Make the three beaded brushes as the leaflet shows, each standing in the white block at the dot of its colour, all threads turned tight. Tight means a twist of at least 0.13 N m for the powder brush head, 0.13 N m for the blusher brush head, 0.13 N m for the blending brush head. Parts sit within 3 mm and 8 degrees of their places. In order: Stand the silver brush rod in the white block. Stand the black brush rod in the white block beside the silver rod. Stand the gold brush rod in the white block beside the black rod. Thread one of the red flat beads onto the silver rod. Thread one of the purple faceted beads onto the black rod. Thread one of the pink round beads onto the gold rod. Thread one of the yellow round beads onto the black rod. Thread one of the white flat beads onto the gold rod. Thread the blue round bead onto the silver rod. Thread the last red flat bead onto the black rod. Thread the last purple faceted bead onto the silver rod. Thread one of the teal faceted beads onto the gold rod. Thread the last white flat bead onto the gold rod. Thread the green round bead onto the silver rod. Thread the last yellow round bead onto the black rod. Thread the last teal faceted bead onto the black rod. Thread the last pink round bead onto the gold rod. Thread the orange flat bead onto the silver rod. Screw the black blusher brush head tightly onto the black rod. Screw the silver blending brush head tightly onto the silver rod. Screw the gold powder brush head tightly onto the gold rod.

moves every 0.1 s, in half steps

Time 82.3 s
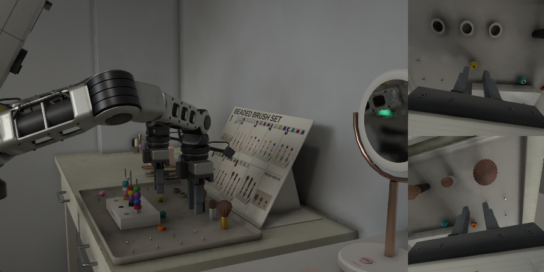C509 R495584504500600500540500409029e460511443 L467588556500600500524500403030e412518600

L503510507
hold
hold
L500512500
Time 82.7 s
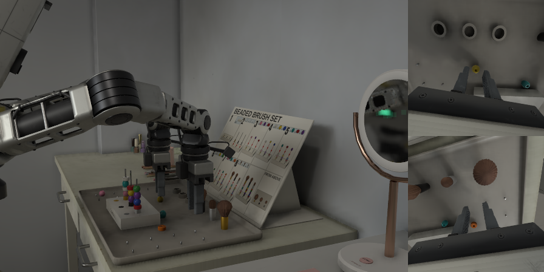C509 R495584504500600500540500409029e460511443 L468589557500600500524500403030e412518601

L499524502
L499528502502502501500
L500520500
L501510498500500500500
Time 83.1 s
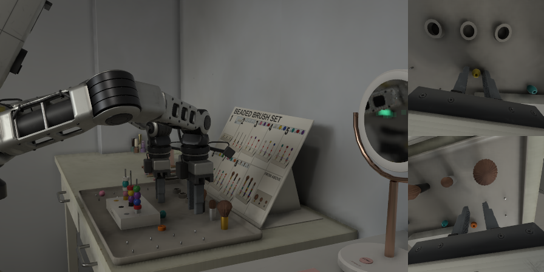C509 R495584504500600500540500409029e460511443 L468594557500600501523501403030e413521601

hold
L500500500
hold
L500500500500500500483
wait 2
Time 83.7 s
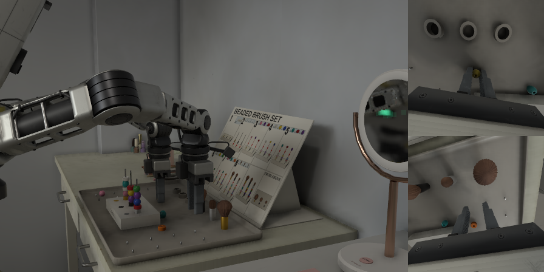C509 R495584504500600500540500409029e460511443 L468595557500600500524500403017e413521601

hold
L498494499
L496466492500500500494
L493434483e491460496
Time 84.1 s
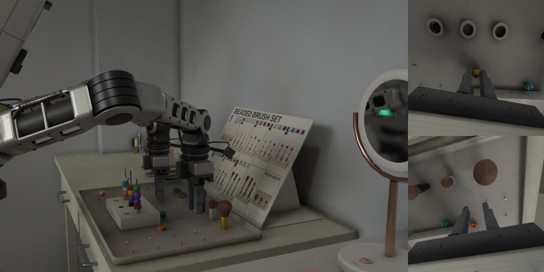C509 R495584504499600500540500409029e460511443 L467590556500600500524500403017e413520601

L484416464
L474414447
L466418434
L463422427
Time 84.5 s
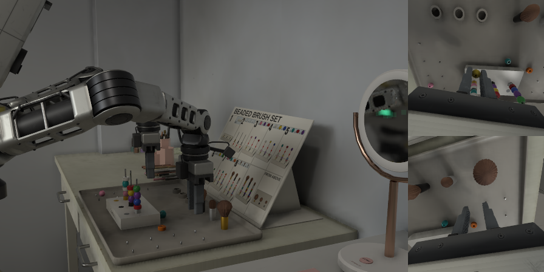C509 R495584504499600500540500409029e460511443 L461572544500600501524501403017e412509597

L461428423
L462438422e503456461
L465468429e507468463
L472496443e509486470
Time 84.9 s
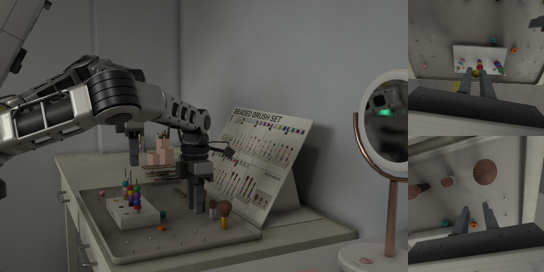C509 R495584504500600500540500409029e460511443 L454561530500600501524501403017e413501589

L484506467
hold
hold
hold
hold
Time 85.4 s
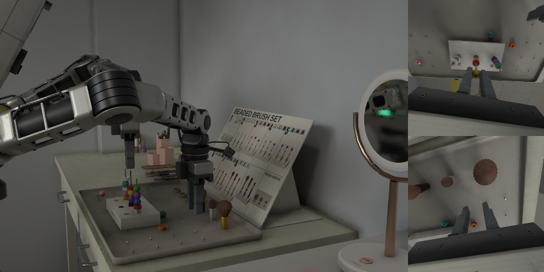C509 R495584504500600500540500409029e460511443 L452562526500600501524501403017e413500587

hold
hold
L500500503
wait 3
L498504499
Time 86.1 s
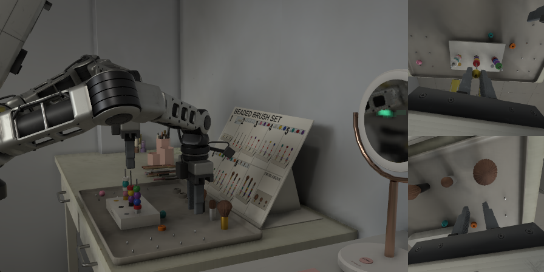C509 R495584504500600500540500409029e460511443 L452562527500600501524501403017e413500587

L500508497
L500514497
L500522500
L500546500498500499500
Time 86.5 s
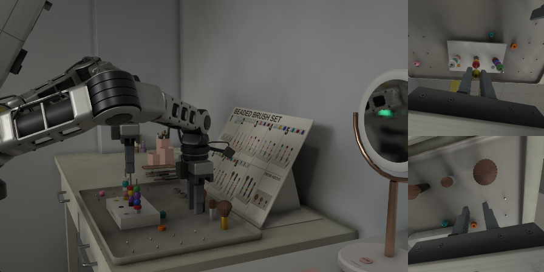C509 R495584504500600500540500409029e460511443 L452566526500600501524501403017e414502587

L500562500
L500546500
L500516500
hold
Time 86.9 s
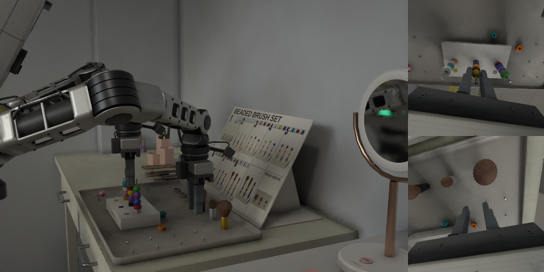C509 R495584504500600500540500409029e460511443 L452574526500600500524500403017e416506588

hold
L500500500500500500513
hold
hold
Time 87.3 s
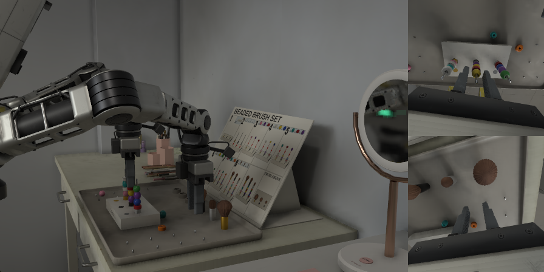C509 R495584504500600500540500409029e460511443 L452574526500600500524500403030e416506588

hold
R496500502 L500494500
R481502516 L499470502
R463502532 L497442505e484470501
R447504548 L488426521
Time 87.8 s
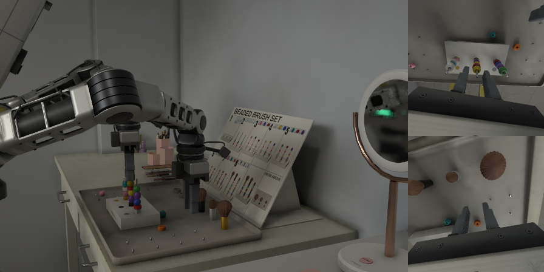C509 R491585508499600500540500409029e460510445 L451568527500600500524500403030e414503588

R438506554 L475428539
R434512556 L460458560
R438514554 L451494573
R449518545500500500500e493494541 L449524576e442514569
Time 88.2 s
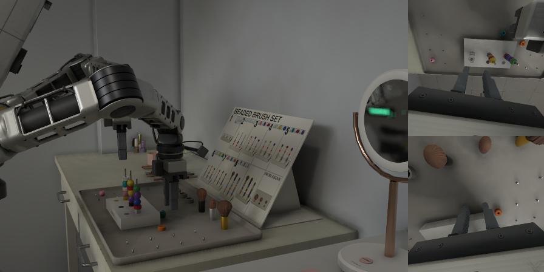C509 R479586518500600500540500409029e460509453 L445558536501600500524500403030e404500599

R463518532 L450540575e442520564
R478512517 L452548571e445530561
L455556571e445536557
L456560567
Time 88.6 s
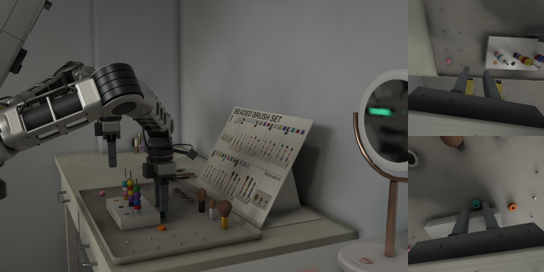C509 R472590524500600500540500409029e459508458 L435567553501600500524499403030e392506613

L458562563
R500500500 L458566563
L460566560502500501500
L467560547
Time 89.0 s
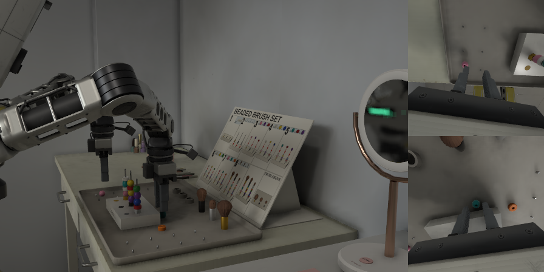C509 R472590524500600500540500409029e459508458 L425583568500600500524500403030e379516623

L475550536
L486530520
hold
L500500500
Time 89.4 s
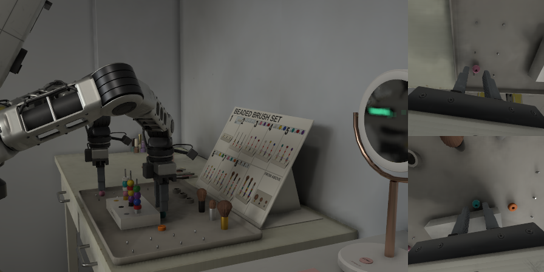C509 R472589524500600500540500409029e459508458 L421590573500600500524500403030e374521626

hold
R500502500
R503514500
R504524501
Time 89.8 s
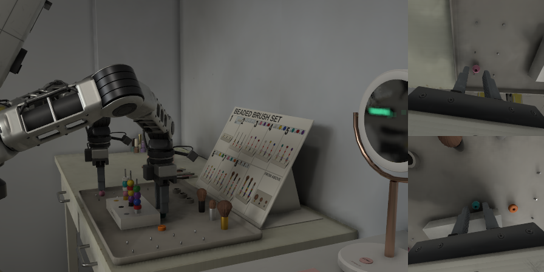C509 R473591524500600500540500409029e459509458 L421589573500600500524500403030e374521626

R504526501
R502520501
hold
hold
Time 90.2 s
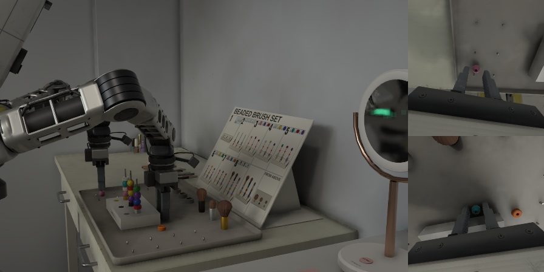C509 R473595524500600500540500409029e460511459 L421589573500600500524500403030e374521626

R500500500
hold
R500500500500500500483
hold
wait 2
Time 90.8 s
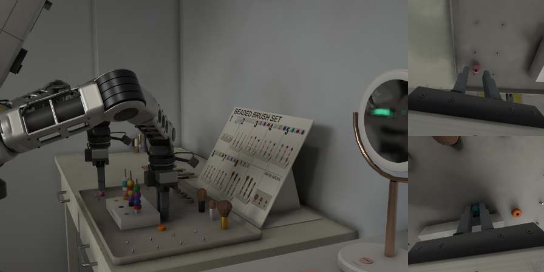C509 R473595524500600500540500409016e460511459 L421589573500600500524500403030e374521626

R500496500
R498474499500500500494
R497446500
R489424502
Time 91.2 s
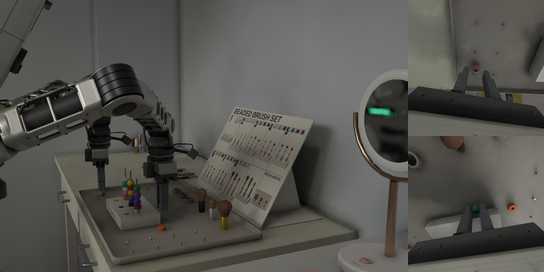C509 R472587524500600500540500409016e459508458 L421589573500600500524500403030e374521626

R480414503
R469414503
R456420503
R445430505
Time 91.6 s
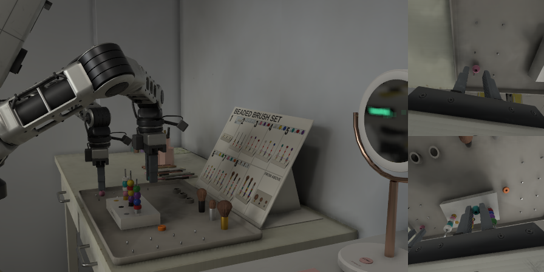C509 R466571525500600501540500409016e455499455 L421589573500600500524500403030e374521626

R437442507
R438464508
R448484505
R469496503
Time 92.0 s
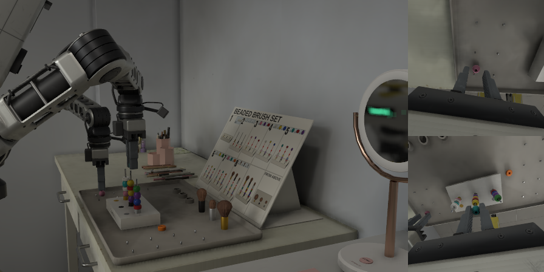C509 R453562526500600500540500409016e451493455 L421589573500600500524500403030e374521626

hold
hold
hold
R502502501 L502514501
R502506501 L502526501e506500499
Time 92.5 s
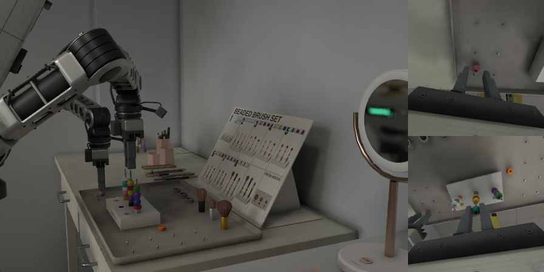C509 R452562526500600500540500409016e451493455 L421590573500600500524500403030e374521626

R502514501 L502528501e506500499
R500520500 L500518500e506506499
R500530500 L500510500
R500536500 L500504500
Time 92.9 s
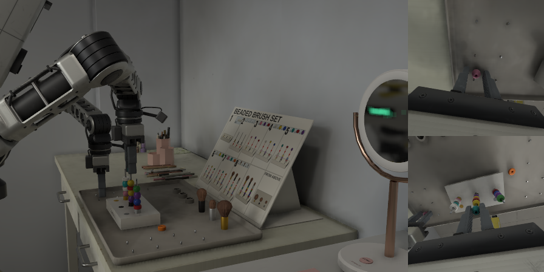C509 R452567527500600500540500409016e452494456 L421595573500600500524500403030e375522626

R500526500
hold
hold
hold
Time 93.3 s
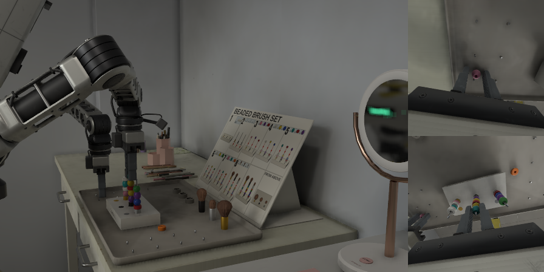C509 R452570527500600500540500409016e453495457 L421595573500600500524500403030e375522626

R500498500500500500515 L500500500500500500482
hold
R500500500
hold
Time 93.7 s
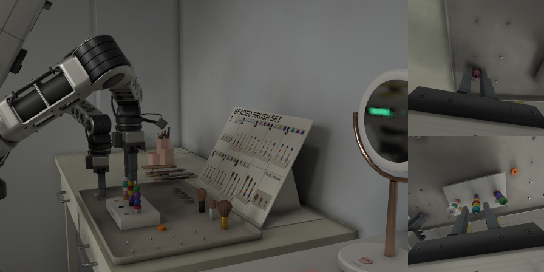C509 R452570527500600500540500409031e453495457 L421595573500600500524500403018e375522626

R502486497e492488497 L502484497
R505458493 L508458489500500500493
R519446479 L519438477500500500504
R539462454 L530432460
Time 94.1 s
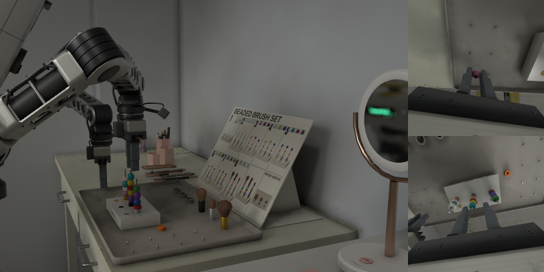C509 R455562523500600500540500409031e451492454 L424585570500600500524500403018e377519624

R555492439 L540432447
R559524434 L544436441e560450459
R554546438 L547438440
R550560443 L548442439
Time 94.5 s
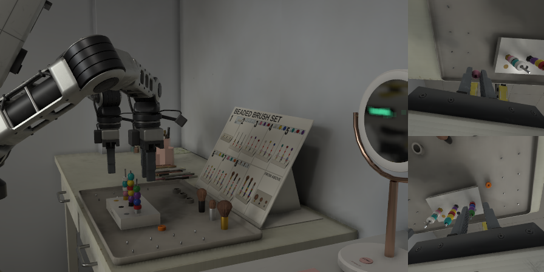C509 R467568509500600500540500409031e453496441 L434571557500600501524501403018e390509616

R543572452 L548446436
R534582463 L550452433
R523582475 L547470437e550474443
R513572485 L539494449
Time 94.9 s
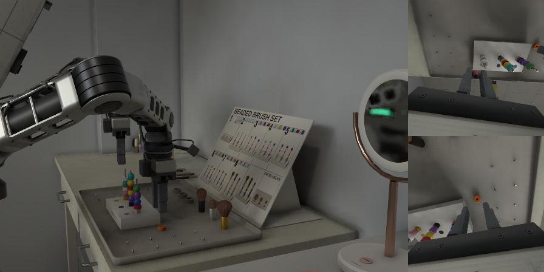C509 R474585502499600500540500409031e457505436 L444563543500600501524501403018e402502603

R505550493 L526508467
R501522498 L512508486
hold
Re498492503
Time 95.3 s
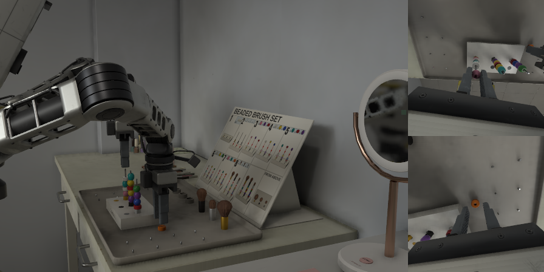C509 R474589502500600500540500409031e458508436 L446564540500600500524500403018e406502599

hold
hold
L500500500
R502508501 L500502500
R503522502 L500504500
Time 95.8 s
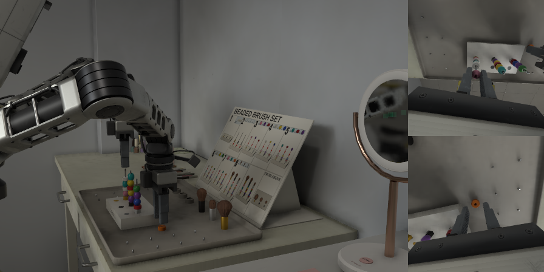C509 R474589502500600500540500409031e458507437 L446564540500600500524500403018e406502600

R503528502 L500510500
R500524503 L500516500
R502514501 L498524499
R500506500 L500532500
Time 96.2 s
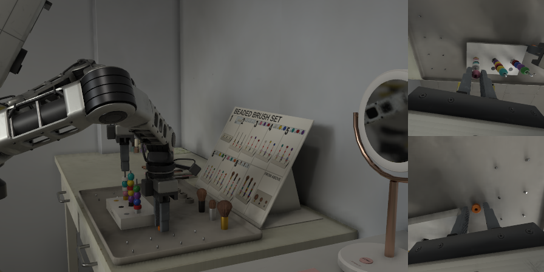C509 R474594502500600500541500409031e459510438 L446567540500600500524500403018e406504600

R500502500 L500528500
L500514500
hold
hold
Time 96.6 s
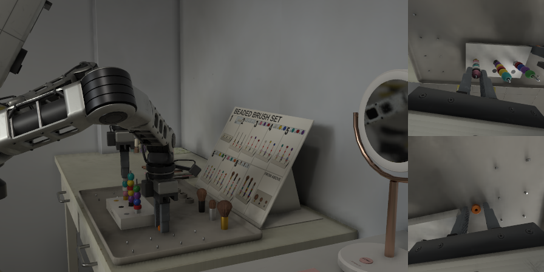C509 R474595502500600500541500409031e459510438 L446572540500600500524500403018e407505600

R500500500500500500482 L500500500500500500512
hold
hold
hold
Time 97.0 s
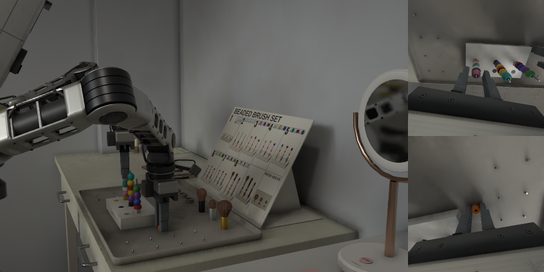C509 R474595502500600500540500409019e459510438 L446572540500600500524500403030e407505600

R500494500 L499494502
R500470500500500500493 L497468508
R499442502500500500504 L493444517
R492420504 L480442545e454480531
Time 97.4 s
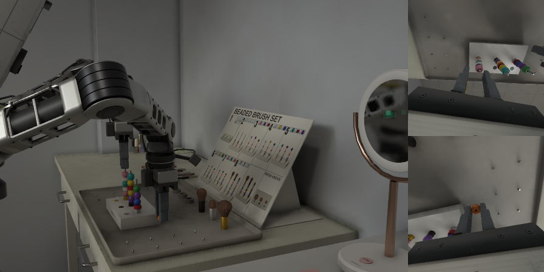C509 R474586502500600500540500408019e458507437 L445564543500600500524500403030e405503601

R487410508 L469452571e435490550
R477408515 L461468587e426504560
R468414521 L457480592e421516560
R455426529 L458492595e419524556
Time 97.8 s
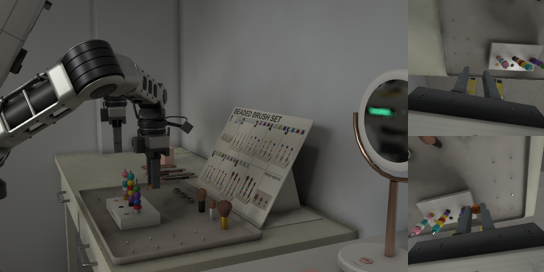C509 R469567506500600500540500409019e454499436 L436557562500600500524500403030e389504613

R444444534 L458498595e418530550
R447478534 L458504595e420536544
R459510527 L459508593e419540538
R477516515 L465514581e432538528
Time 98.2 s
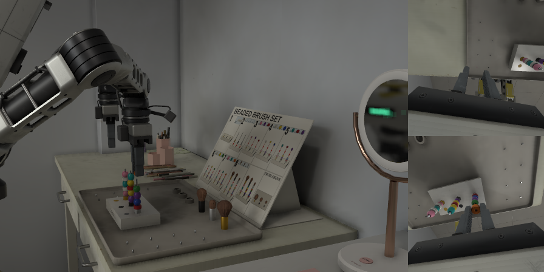C509 R458564512500600500540500409019e452494442 L428558582500600500524499403030e371511624

L473518562e447532519
L486512534
L495504511
hold
L500500500
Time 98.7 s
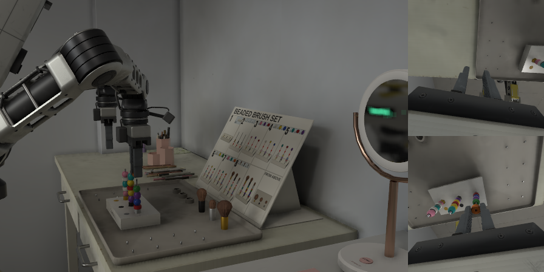C509 R458564513500600500540500409019e452494442 L425560588500600500524500403030e364516626

hold
R500504500
R503508500
R503514500
R500518500
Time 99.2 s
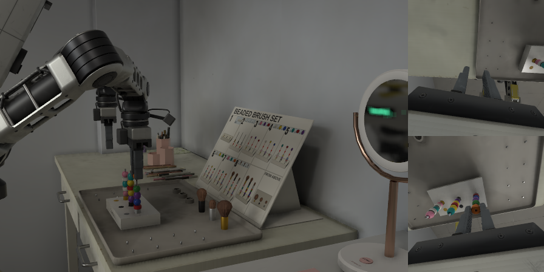C509 R459566513500600500540500409019e452494442 L425560588500600500524500403030e364516626

R499522502
R500522500
R500514500
hold
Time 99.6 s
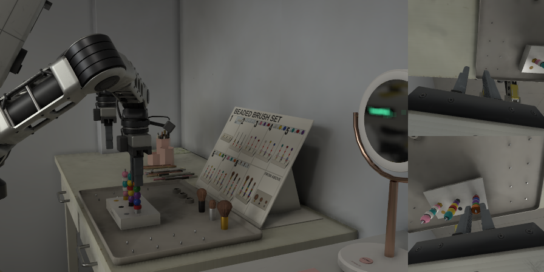C509 R458570513500600500540500409019e453496443 L425560588500600500524500403030e364516626

R500500500
hold
R500500500500500500521
hold
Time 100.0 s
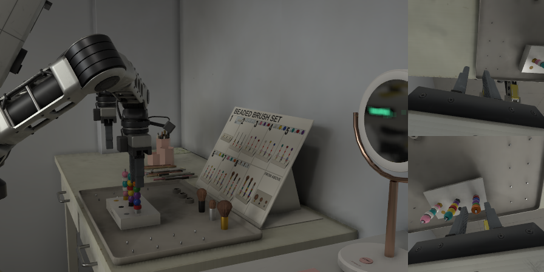C509 R458570513500600500540500409040e453496443 L425560588500600500524500403030e364516626

hold
hold
R500496500500498500500
R506480502500482500500
R514464508500460500500
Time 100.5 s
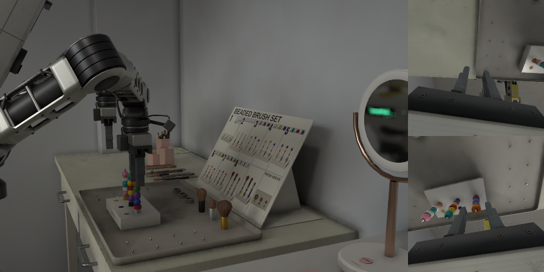C509 R458569513500600500542500409040e453496443 L425560588500600500524500403030e364516626

R530472516500434500500
R543490526498412499500e514522525
R548504529498402499500e518530530
R548508529500400500500e519536528
